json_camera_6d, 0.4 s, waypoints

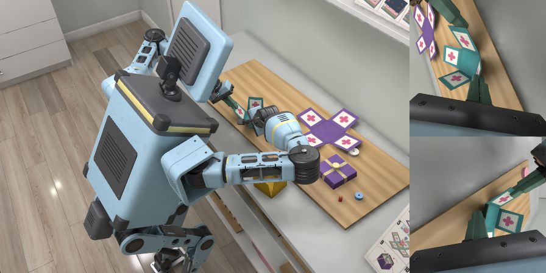R 195 -47 1750, -19 14 97, -36 -93 7, 0. L 131 -131 1824, 67 61 43, -72 36 59, 0. Base. Camera 1267, -8 -71 -70
{"right": {"position": [0.195, -0.047, 1.750], "rotation": [-0.915, 0.335, -0.226, -0.358, -0.931, 0.068], "gripper": 0.000}, "left": {"position": [0.131, -0.131, 1.824], "rotation": [-0.201, 0.706, -0.679, -0.719, 0.365, 0.592], "gripper": 0.000}, "base": [0.000, 0.000, 0.000]}

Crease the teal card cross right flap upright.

{"right": {"position": [0.205, -0.090, 1.774], "rotation": [-0.915, 0.334, -0.226, -0.357, -0.932, 0.068], "gripper": 0.000}, "left": {"position": [0.131, -0.130, 1.825], "rotation": [-0.203, 0.704, -0.681, -0.721, 0.364, 0.590], "gripper": 0.000}, "base": [0.000, 0.000, 0.000]}
